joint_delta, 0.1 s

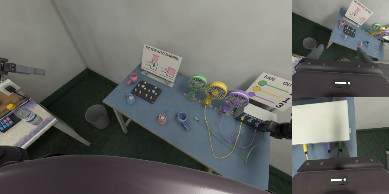R joints 31 74 -60 61 -35 -3 97, 468 -644 60, 38 -17 -91, -40 -92 0, 11. L joints 46 134 -55 117 -28 45 -72, 378 469 436, 56 -39 -73, -22 -92 32, 110. Torso joints 841. Base. Camera 120 12 741, 56 9 -82, 15 -99 0

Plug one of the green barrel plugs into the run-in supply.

R507491503487508498493490 L498498503499499498501500 B500500500
